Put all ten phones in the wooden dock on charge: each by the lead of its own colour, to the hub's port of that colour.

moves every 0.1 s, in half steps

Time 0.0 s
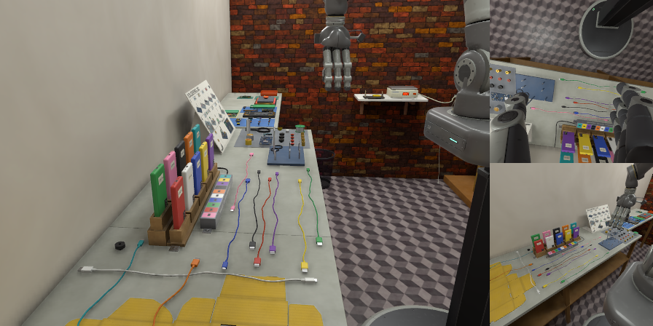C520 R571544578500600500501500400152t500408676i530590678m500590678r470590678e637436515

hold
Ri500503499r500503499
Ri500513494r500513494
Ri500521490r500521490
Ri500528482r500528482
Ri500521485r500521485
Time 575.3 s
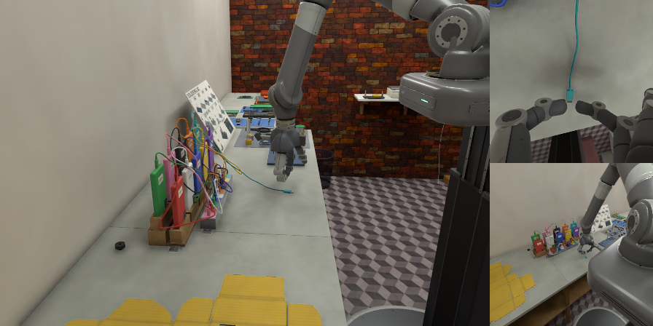C520 R530618542503600506540493592013t500481658i530625657m500517660r470625657e566458548

R489526505501494502500
R487540506500492500500
R485546506500492500500
R491540504501494502500
R496530502
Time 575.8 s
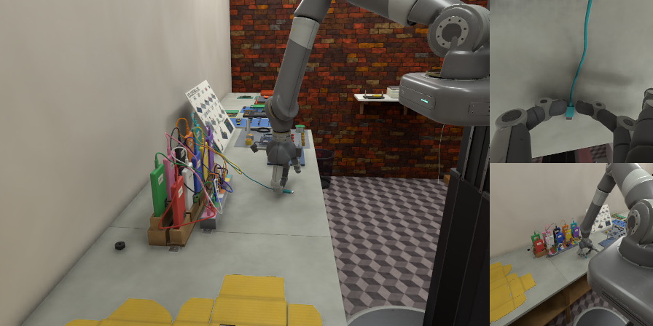C520 R527629543502600506534493594013t500481658i530625657m500517660r470625657e561467549

R500520500
R500512500
R498506501
hold
R499504503500500500500
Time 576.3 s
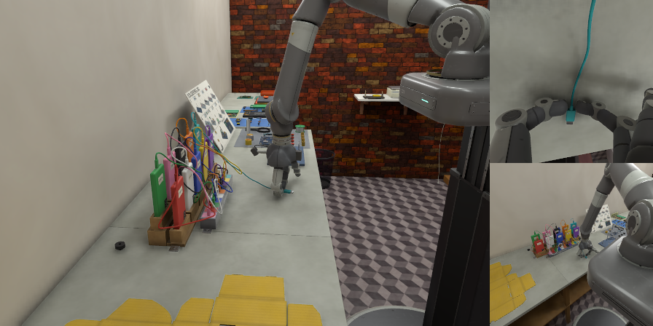C520 R527631543502600506533494594012t500481657i530625657m500517660r470625657e559470548

hold
hold
Rt500502501m500496500
Rt500503501m500495500
R501502502m500495500
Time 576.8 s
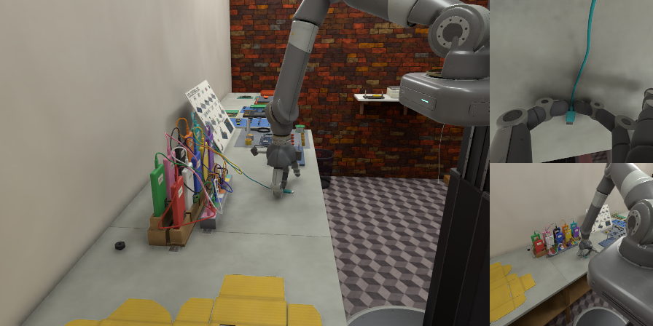C520 R527631543502600506533494594007t500483657i530625657m500513660r470625657e559470549

Rt500503501m500495500
Rt500503501m500495500
Rt500503501m500495500
Rt500503501
Rt500504501m500497500
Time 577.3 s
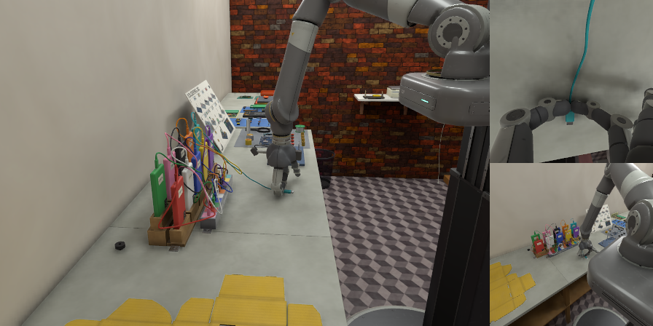C520 R527631543502600506534494594000t500487657i530625657m500508661r470625657e559470549

Rm500500499
Rt500504500m500500499
R501504502t500502499i500499501m500494497r500499501
Rt500501498i500497503m500492496r500496503
Ri500496504r500495505
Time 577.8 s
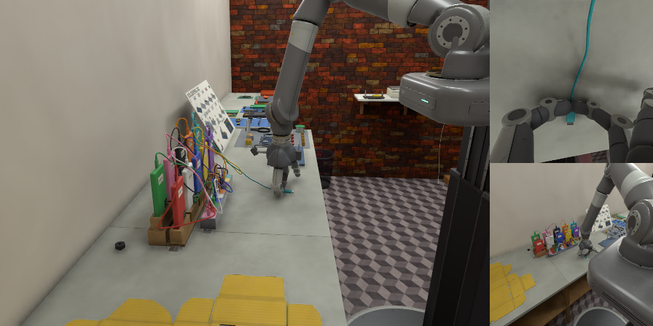C520 R527631543502600506534494594000t500488657i530623658m500508660r470622659e559470549

Ri500497503m500493497r500494505
hold
Ri500499501
Rr500498502
hold
hold
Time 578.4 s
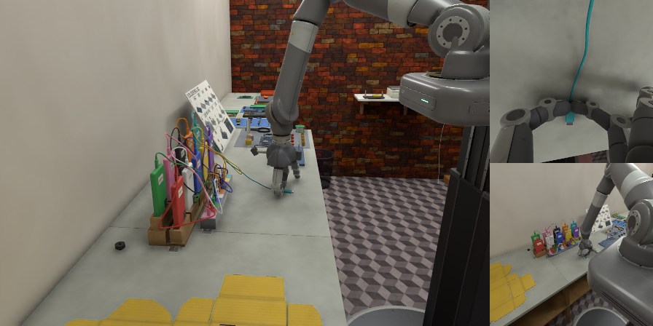C520 R527631543502600506534494594000t500487657i530620661m500508660r470618663e559470549

R499496498r500502498
R499488498
R500478500t500503499
R501472502i500499501r500502498
R502474499i500498501r500502498
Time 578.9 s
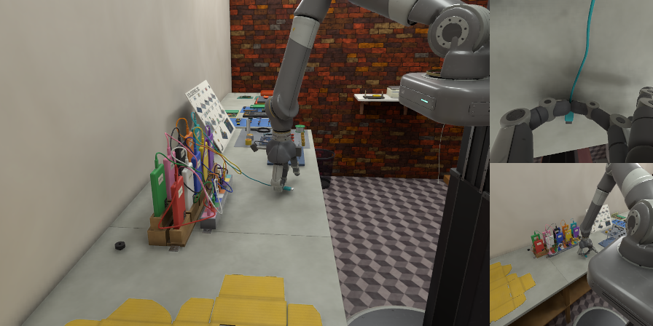C520 R527627543502600506533493594000t500487657i530620661m500507661r470616665e561466549

R502482499i500498502r500502498
R498490501
Ri500496503r500504497
Ri500497502
hold
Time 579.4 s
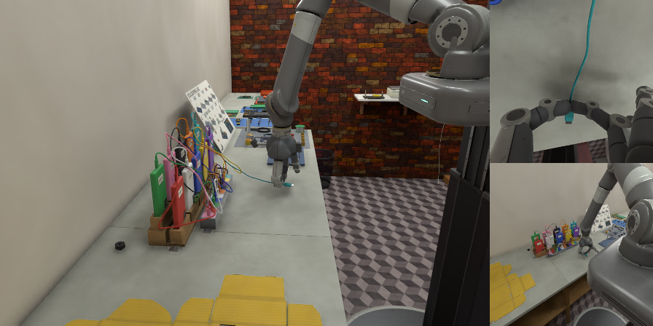C520 R527624543502600506534493594000t500487658i530615665m500507661r470614666e563464549

Rt500514495i500509493r500505496
Rt500516493i500511491r500505496
Rt500515493r500505496
Rt500512492i500504496m500491495r500505496
Rt500510492i500503497r500505496
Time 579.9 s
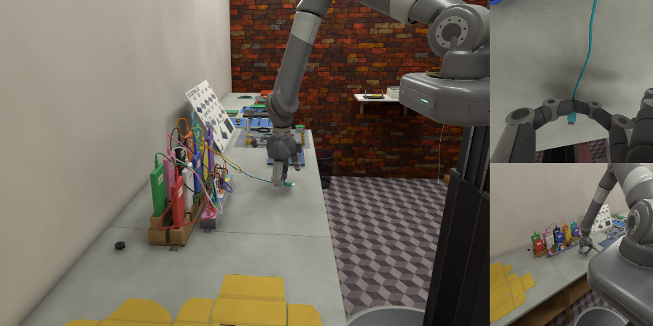C520 R527624543502600506534493594000t500492659i530625657m500511662r470621661e563464549

Rr500504496
Ri500504496r500504496
hold
hold
hold
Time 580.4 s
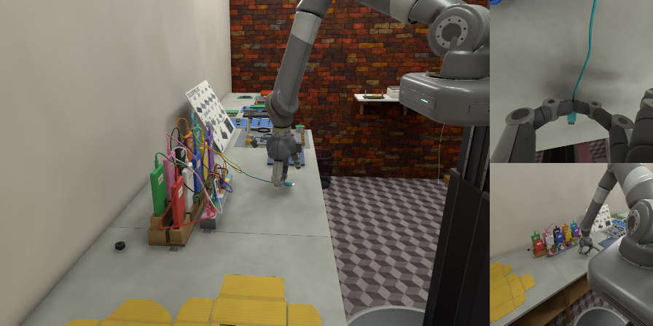C520 R527624543502600506534493594000t500492659i530626656m500511662r470626656e563464549

R500492500
R499482503
R494468507503498501500
R487456510506498504500
R477446512515496509500
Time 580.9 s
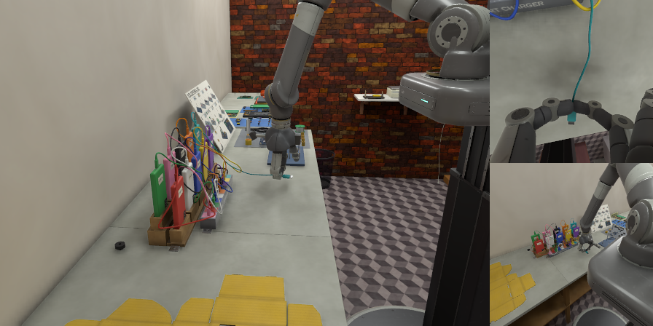C520 R525616545499599510533491594000t500492659i530626656m500511662r470626656e565459547

R471444515521492513500
R476456510522492515500
R483472507518492516500e483468444
R485480505516492517500e498484479
R485482506516492517500e509492505
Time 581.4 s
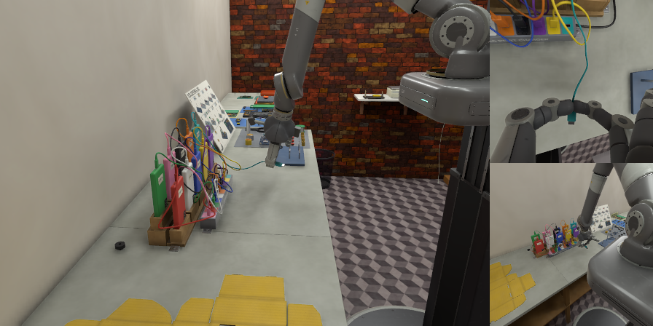C520 R519607548483595527527479594000t500492659i530626656m500511662r470626656e561448533

R483482507515490520500e522502530
R483484505513488525500
R483486507513488529500
R482490508512486534500
R480494509509482542500
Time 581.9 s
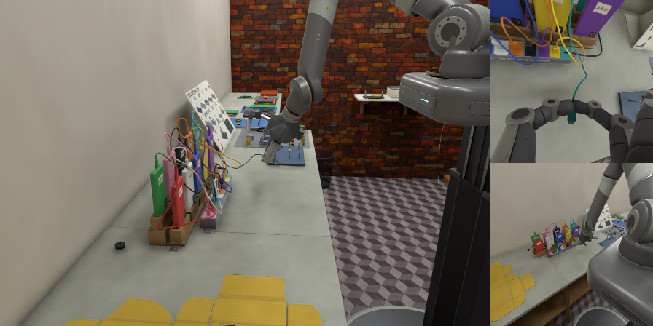C520 R513603550456583534522473594000t500492659i530626656m500511662r470626656e569452546

R481498511505480548500
R483502512502480549500
R483508512499480553500
R485512511495482554500
R487512510493484555500e578622569
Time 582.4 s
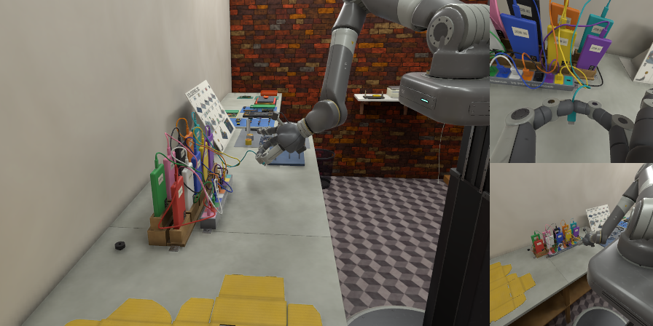C520 R507603553418553523516483597000t500492659i530626656m500511662r470626656e590477573

R488516512493486555500e560624548
R485522511490486557500e560636537
R483524512489486555500
R479522511492490547500
R472520510493494534500
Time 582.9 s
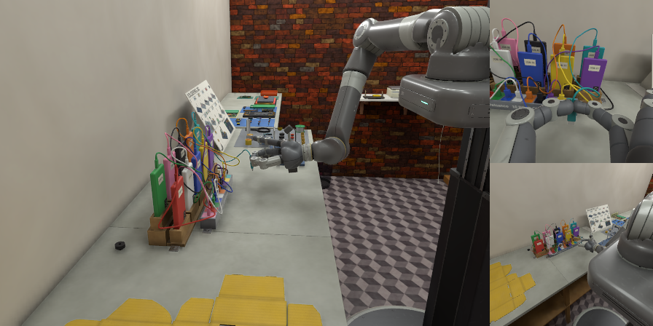C520 R501607555401511510510498599000t500492659i530626656m500511662r470626656e604511581

R468520507496496521500
R472514506498498510500
R477508503
R487504501
hold
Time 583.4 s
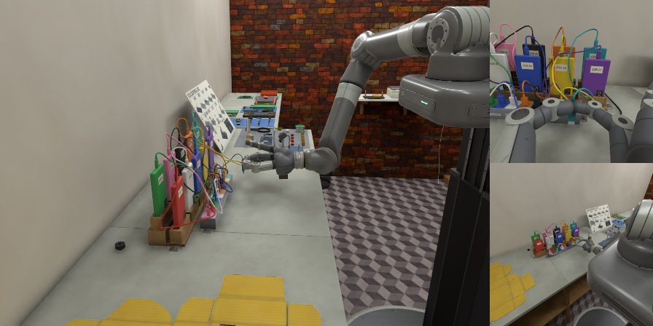C520 R495609556400504508508500600000t500492659i530626656m500511662r470626656e602520580

R501500502
hold
hold
R492502501501500502500
R481502502
R470504502503502501500
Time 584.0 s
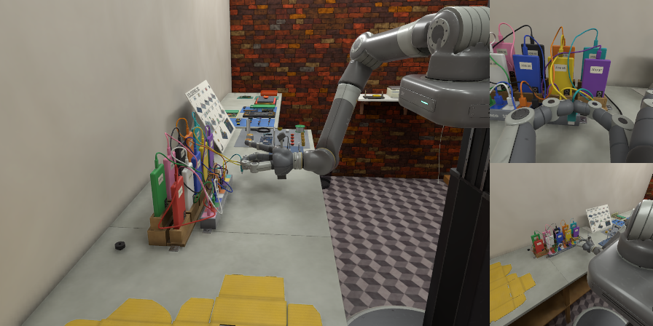C520 R493609556400503508508500600000t500492659i530626656m500511662r470626656e601521579

R462506503504502500500
R462506503
R465502504
R467500503
R468500503
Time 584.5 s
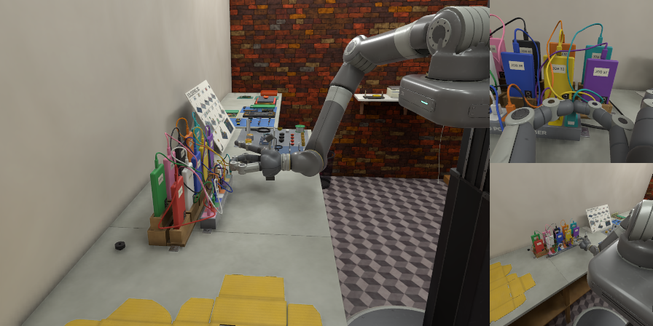C520 R483610557400503509509498600000t500492659i530626656m500511662r470626656e595524577

R475500502
R481498502
R490498502
hold
hold
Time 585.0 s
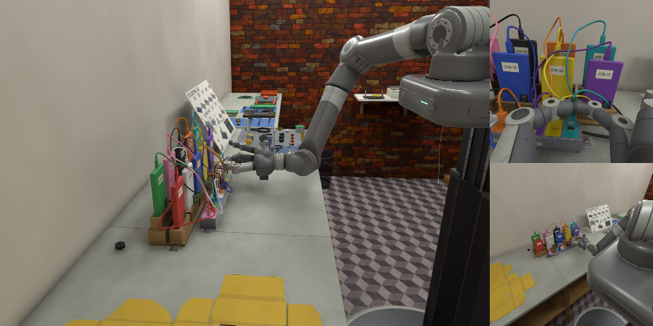C520 R479610558400503509509498600000t500492658i530626656m500511662r470626656e593524576

hold
hold
hold
R500502500
R502506499500498500500
R504508498
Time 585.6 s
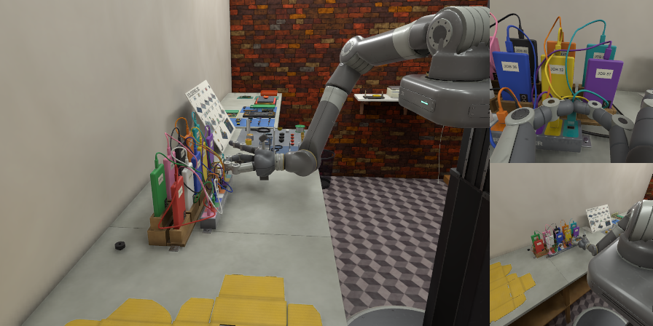C520 R479611558400503509509498600000t500492658i530626656m500511662r470626656e593524576

R502508499502498499500
R500508500502498499500
R497510499
R497510499
R500508500
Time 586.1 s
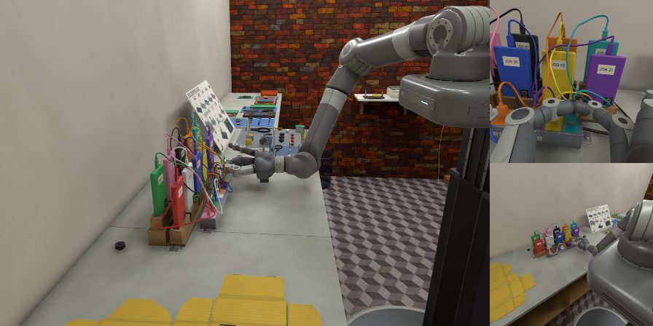C520 R479613558400503507507497600000t500492658i530626656m500511662r470626656e592526575

R504508500
R506510499
R506512499
R504514500
R503514501
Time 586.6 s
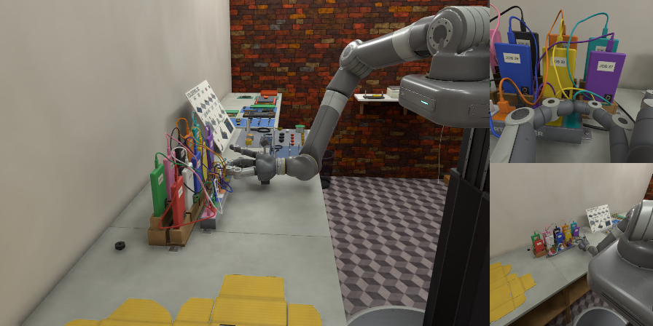C520 R480615558400503508507497600000t500492659i530626656m500511662r470626656e592527575

R502516499
R502520499
R502524499
R498502501500500500500
R500502500499500498500
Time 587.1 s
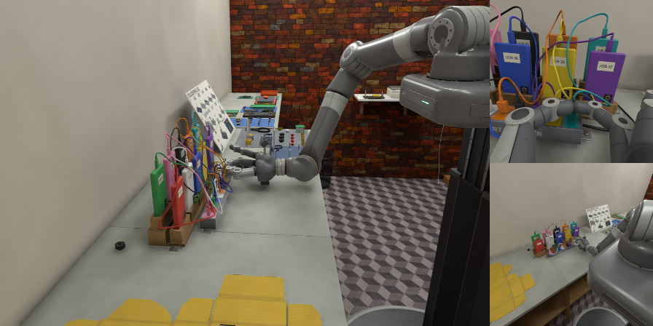C520 R480615558400502507507497600000t500492659i530626656m500511662r470626656e592528575

R500502500499500498500
hold
hold
hold
R504502498t500495499i500499501m500499498r500499501
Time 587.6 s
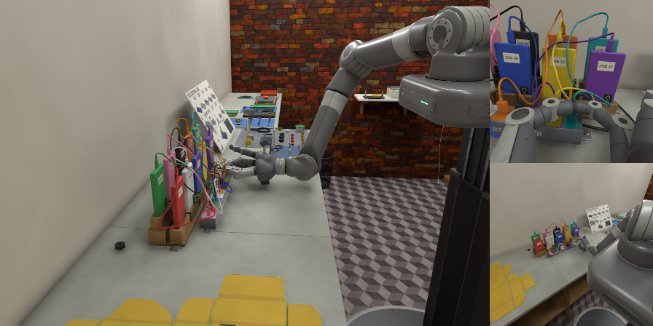C520 R480615558400502507507497600000t500492658i530626656m500511662r470626656e592527575

R504502498499500498500t500487500m500506498
Rt500485500m500507498
Rt500490500m500508499
Rt500497500m500503500
Rm500500501
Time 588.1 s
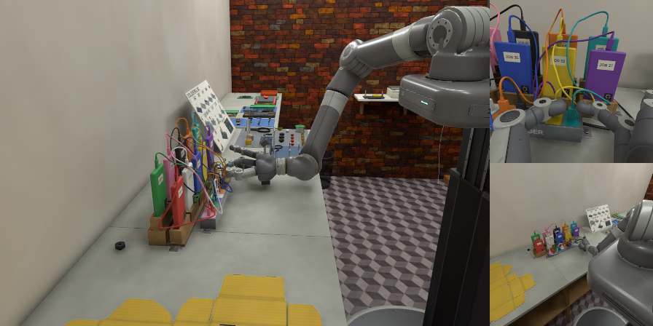C520 R480615558400503507507497600015t500480658i530625657m500518660r470625657e593527575

Rt500502500
R500498500
R503496501m500499500
R508496499
R514496498
R528490499
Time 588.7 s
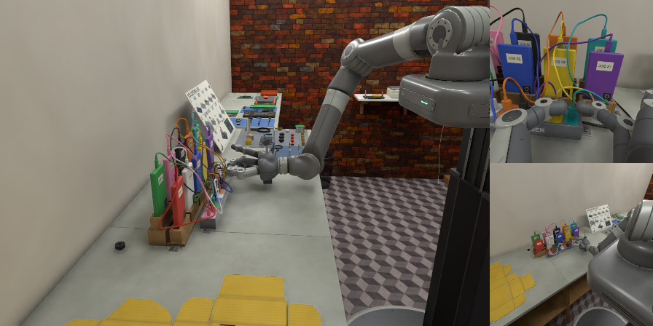C520 R482614557400503507507497600013t500481658i530625657m500517660r470625657e594526576

R543484499
R560478494
R574474490499500498500
R571468478499500494500
R561466465501500487500
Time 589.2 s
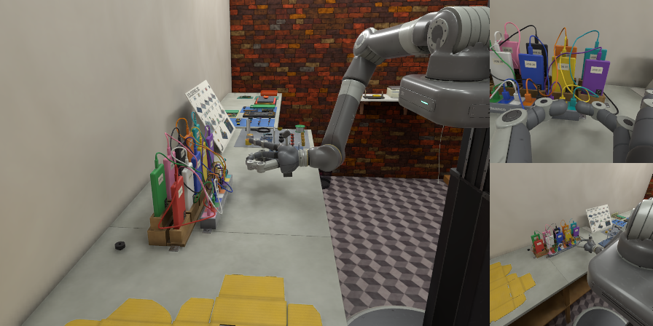C520 R500607554401508508508497600012t500481658i530625657m500517660r470625657e605518581

R540466446500502476500e496420506
R523466431501504467500
R509468420499504461500
R506474417494504461500
R505482426491504465500
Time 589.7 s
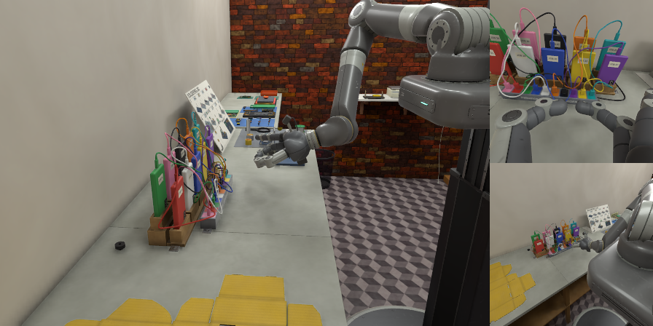C520 R506600534409539511511497599012t500481658i530625657m500517660r470625657e599496579

R506488439490502472500
R506494458492502482500
R505498476494502492500
R502500488496500495500
hold
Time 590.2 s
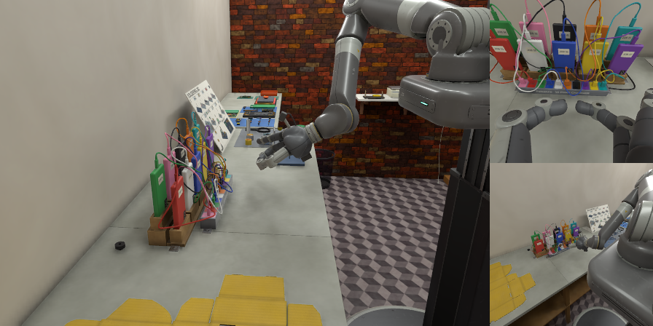C520 R507599526414551510512501599012t500481658i530625657m500517660r470625657e593488576

hold
hold
hold
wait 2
R499498503
hold
